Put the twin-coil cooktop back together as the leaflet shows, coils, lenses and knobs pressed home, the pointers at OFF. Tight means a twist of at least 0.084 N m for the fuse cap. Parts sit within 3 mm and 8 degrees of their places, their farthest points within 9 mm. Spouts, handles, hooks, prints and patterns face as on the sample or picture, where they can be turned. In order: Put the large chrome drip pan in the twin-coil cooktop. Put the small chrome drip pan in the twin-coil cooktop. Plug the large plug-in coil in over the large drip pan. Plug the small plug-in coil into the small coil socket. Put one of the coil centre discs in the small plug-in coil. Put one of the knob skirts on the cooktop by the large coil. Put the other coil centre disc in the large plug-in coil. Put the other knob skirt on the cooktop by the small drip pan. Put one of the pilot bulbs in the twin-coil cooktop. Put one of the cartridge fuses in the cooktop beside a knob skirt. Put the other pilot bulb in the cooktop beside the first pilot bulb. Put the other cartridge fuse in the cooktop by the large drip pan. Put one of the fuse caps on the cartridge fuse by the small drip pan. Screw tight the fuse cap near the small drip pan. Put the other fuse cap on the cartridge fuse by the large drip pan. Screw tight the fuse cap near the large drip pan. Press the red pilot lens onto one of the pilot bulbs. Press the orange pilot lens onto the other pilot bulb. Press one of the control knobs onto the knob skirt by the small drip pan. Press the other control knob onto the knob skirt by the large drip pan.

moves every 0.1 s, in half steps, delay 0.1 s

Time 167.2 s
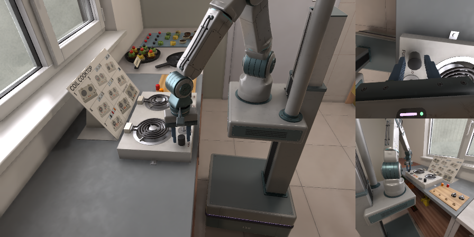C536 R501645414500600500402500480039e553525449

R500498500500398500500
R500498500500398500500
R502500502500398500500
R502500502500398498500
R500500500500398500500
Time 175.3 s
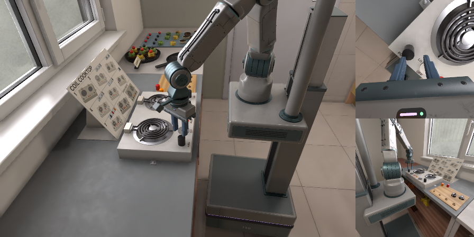C536 R499638420500600500424500565036e561524445

R469486616500438500500
R468490618500436500500
R468494620500436500500
R468496620502436500500
R468498618502436500500
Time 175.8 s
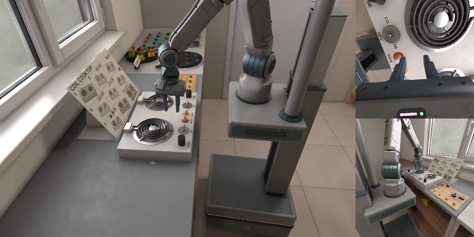C536 R490635451500600499401500515036e556518462

R468498618500436500500
R468500620500436500500
R466500622502436500500
R466500620502436500500
R468502618500436500500
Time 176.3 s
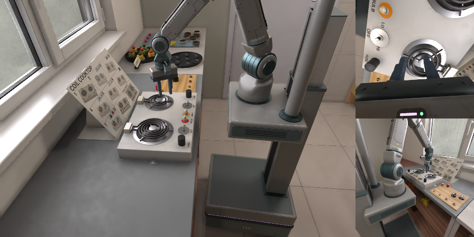C536 R482635483500600500409500458036e549518475

R468504618500436500500
R468508618500434500500
R466512620502434500500
R468518620502436500500
R469522616500436500500
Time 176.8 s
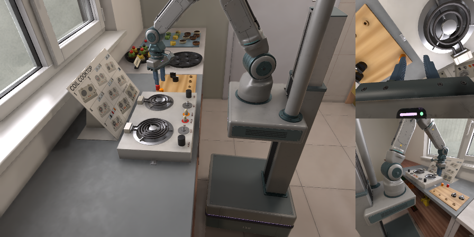C536 R473637514500600500448500415036e538522488

R471530606500440500500
R474538593502448500500
R484542560502466502500
R492540529500484502500
R498524508500494500500
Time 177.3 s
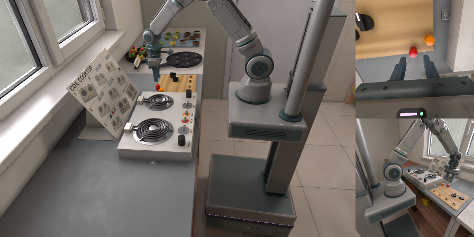C536 R467646537500600500488500401036e527530504

hold
hold
hold
R500514500
R500530500
